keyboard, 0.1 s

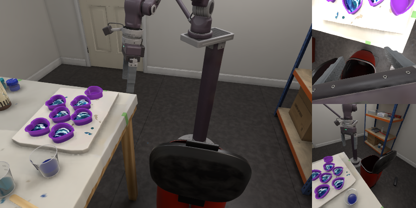R -102 381 666, -14 98 -12, -25 8 96, 106. Camera 1331, 0 58 81, 100 0 0

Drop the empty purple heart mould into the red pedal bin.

> a19 f3 w13 q3 x3
